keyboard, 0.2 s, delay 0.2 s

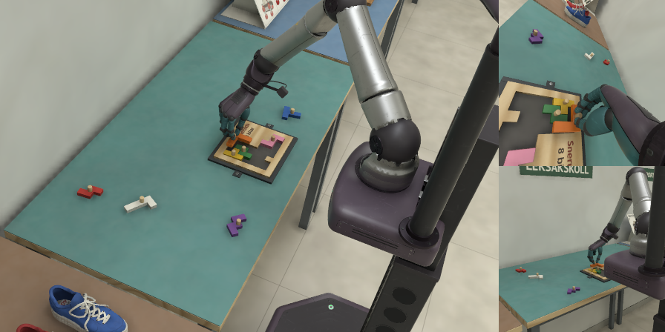R 83 1195 1387, 0 100 -2, -74 -1 -67, 6, tips 15 37 124, 24 58 126, 6 57 126, -10 41 63, -21 40 57. Base. Camera 1256, 7 69 72, 99 -11 0

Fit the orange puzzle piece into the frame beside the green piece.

> a1 f5 x6
